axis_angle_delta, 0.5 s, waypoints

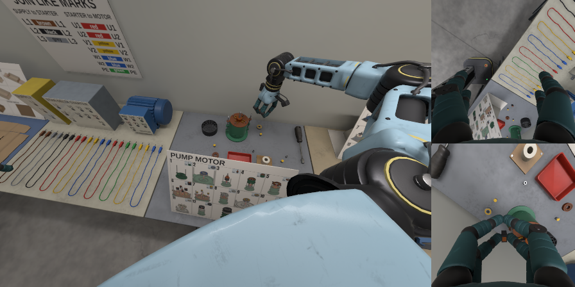R 464 -444 186, 0 0 -100, -13 99 0, 0, tips 19 -6 130, 19 7 130, -19 13 132, -19 -9 131. L 398 382 354, 0 0 -100, 100 0 0, 112, tips 19 66 131, 19 -66 131, -19 -66 131, -19 66 131. Base. Head -26 57. Camera 115 -31 686, 49 -23 -84, -43 -90 0

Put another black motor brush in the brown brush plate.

right position: 2.2 6.5 -0.2; rotation: 0.02 0.01 1.00 17.6; gripper: 0.0; thumb: 0.0 0.2 -0.1; index: 0.0 -0.4 -0.2; middle: 0.0 -0.7 -0.2; ring: 0.0 0.6 -0.2
left position: 0.0 0.1 -0.1; rotation: -0.99 -0.14 0.00 0.1
base: 0.0 0.0 0.0
head: 0.1 0.0
